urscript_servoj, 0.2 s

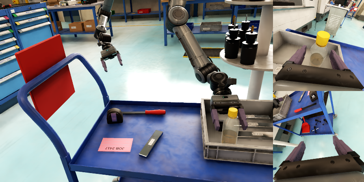R joints -4 39 -40 109 -28 -23 -132, 349 -61 773, 36 65 -68, 67 -68 -30, 94. L joints 44 11 125 45 -33 -31 99, 496 710 749, 75 56 -36, 59 -80 0, 80. Torso joints 455. Base. Camera 1123 892 1223, -63 -63 -46, -67 74 -10
servoj([-0.0706, 0.6823, -0.7035, 1.9087, -0.4896, -0.3990, -2.3024]) # right
rq_move(0) # right
servoj([0.7640, 0.1957, 2.1774, 0.7891, -0.5754, -0.5339, 1.7257]) # left
rq_move(39) # left
set_torso([0.455])
set_base([0.000, 0.000, 0.0000])

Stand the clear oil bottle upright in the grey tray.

servoj([0.7655, 0.1908, 2.1786, 0.7980, -0.5786, -0.5372, 1.7283]) # left
set_base([0.000, 0.000, 0.0003])
